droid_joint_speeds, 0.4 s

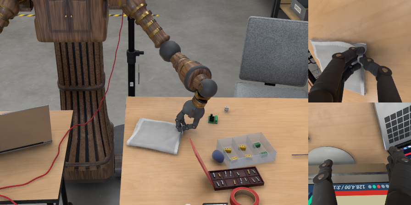R joints 47 22 58 16 -107 -102, 661 -452 114, 0 0 -100, 0 100 0, 126, tips 0 -75 145, 23 74 147, 0 74 147, -23 74 147. L joints 28 37 61 49 -109 -129, 519 493 28, -16 -34 -93, 40 84 -38, 0, tips 0 8 145, 23 2 145, 0 -10 149, -23 -2 145. Torso joints 709. Camera 1901 248 1085, -83 7 -56, 7 100 3

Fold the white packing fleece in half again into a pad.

[0.00, 0.00, 0.00, 0.00, 0.00, 0.00, 0.00, 0.000, 0.000, 0.000, 0.000, 0.000, 0.000, 0.000, 0.000, 0.000, 0.000, 0.000, 0.000, -0.11, 0.12, 0.07, 0.23, 0.02, 0.17, 1.00, 0.000, 0.000, 0.000, 0.000, 0.000, 0.000, 0.000, 0.000, 0.000, 0.000, 0.000, 0.000, 0.000]
